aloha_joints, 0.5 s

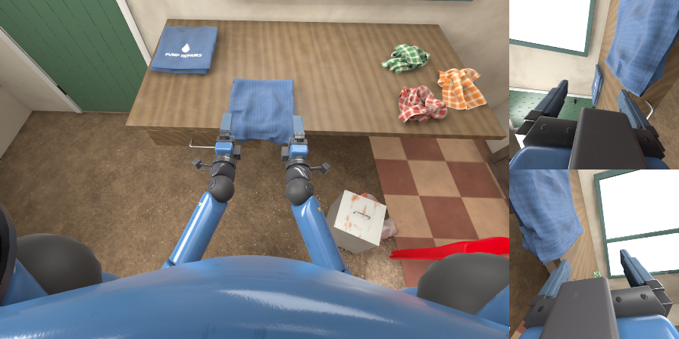R joints -23 -12 116 -53 -29 -39, 557 -110 926, 100 0 -7, 7 0 100, 94. L joints -23 -12 116 -55 -29 -38, 557 106 926, 100 0 -7, -7 0 -100, 94. Torso joints 601. Base. Camera 95 3 1508, 47 2 -88, 4 -100 0
[-0.407, -0.213, 2.020, -0.952, -0.505, -0.657, 1.00, -0.395, -0.217, 2.027, -0.926, -0.500, -0.679, 1.00, 0.601, 0.000, 0.000, 0.000]

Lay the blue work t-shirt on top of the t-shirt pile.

[-0.406, -0.212, 2.024, -0.944, -0.507, -0.666, 1.00, -0.394, -0.215, 2.030, -0.919, -0.503, -0.687, 1.00, 0.549, 0.000, 0.000, 0.000]
